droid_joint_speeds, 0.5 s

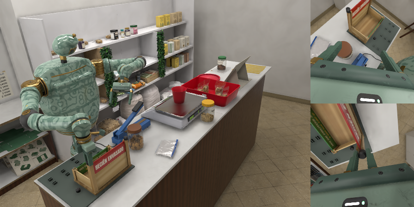R joints 83 36 -74 60 118 -118 -17, 572 -316 213, 0 0 -100, 98 -18 0, 22. L joints 88 57 -81 132 100 -62 31, 388 90 307, 31 -62 -72, -90 -45 0, 110. Torso joints 529. Base. Camera 1396 -816 942, -56 70 -44, 79 61 -5

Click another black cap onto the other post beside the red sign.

[-0.05, -0.01, 0.01, -0.02, -0.06, 0.06, -0.04, 1.00, 0.00, -0.01, 0.00, -0.01, 0.00, 0.00, 0.00, 0.00, 0.000, 0.000, 0.000, 0.000]
